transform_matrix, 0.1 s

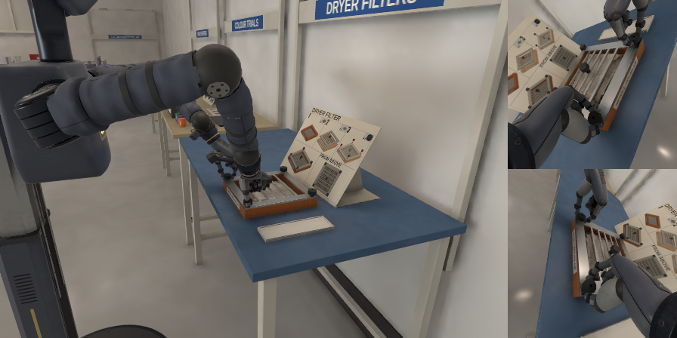R 520 -54 918, 0 1 -100, 48 88 1, 11, tips 12 29 123, 24 64 126, 7 45 62, -10 43 56, -22 42 51. L 512 177 919, 0 0 -100, -84 54 0, 12, tips 14 -28 124, 15 -65 125, 7 -45 63, -10 -43 56, -22 -42 51. Base. Camera 236 -963 1388, 29 89 -36, 95 -31 0
right matrix: -0.880 0.476 0.001 0.520 0.476 0.880 0.006 -0.054 0.002 0.005 -1.000 0.918; gripper: 0.011; thumb: 0.012 0.029 0.123; index: 0.024 0.064 0.126; middle: 0.007 0.045 0.062; ring: -0.010 0.043 0.056; little: -0.022 0.042 0.051
left matrix: -0.542 -0.840 0.001 0.512 -0.840 0.542 0.004 0.177 -0.003 0.001 -1.000 0.919; gripper: 0.012; thumb: 0.014 -0.028 0.124; index: 0.015 -0.065 0.125; middle: 0.007 -0.045 0.063; ring: -0.010 -0.043 0.056; little: -0.022 -0.042 0.051
base: 0.000 0.000 0.000

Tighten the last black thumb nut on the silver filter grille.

right matrix: -0.849 0.529 -0.002 0.516 0.529 0.849 -0.003 -0.052 0.000 -0.004 -1.000 0.918; gripper: 0.000; thumb: 0.022 0.062 0.109; index: 0.021 0.031 0.109; ring: -0.011 0.042 0.056; little: -0.021 0.041 0.051
left matrix: -0.592 -0.806 0.001 0.511 -0.806 0.592 0.003 0.177 -0.003 0.002 -1.000 0.919; gripper: 0.000; thumb: 0.020 -0.060 0.111; index: 0.021 -0.034 0.111; little: -0.021 -0.041 0.051
